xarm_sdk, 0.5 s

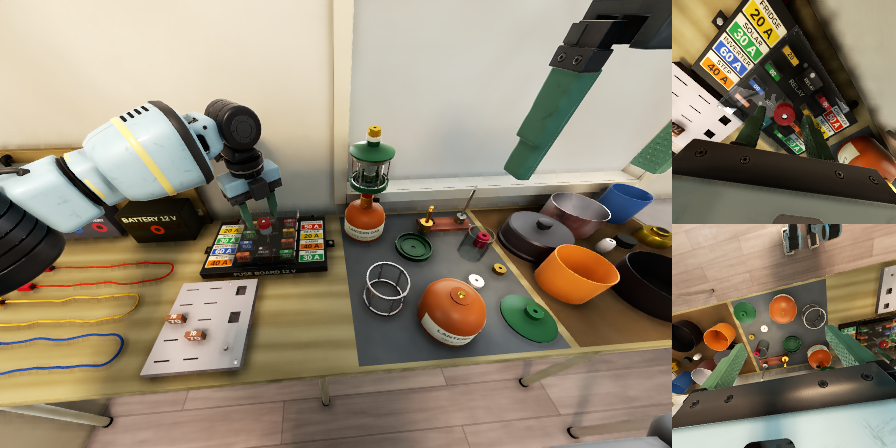R 365 -231 362, 0 0 -100, 0 100 0, 110. L 616 131 106, -1 -1 -100, 60 -80 0, 50. Base. Camera 213 -7 448, 73 -6 -68, -8 -100 0
right.set_servo_cartesian([365.3, -231.1, 362.4, -180.0, 0.0, 180.0])
right.set_gripper_position(850)
left.set_servo_cartesian([615.9, 130.8, 105.7, 179.8, 0.5, 36.6])
left.set_gripper_position(383)
base.move(0.0, 0.0, 0.0)

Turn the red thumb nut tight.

right.set_servo_cartesian([365.1, -231.1, 362.5, -180.0, 0.0, 180.0])
left.set_servo_cartesian([537.0, 129.9, 169.4, 180.0, 0.2, 36.6])
base.move(0.0, -0.1, 0.0)
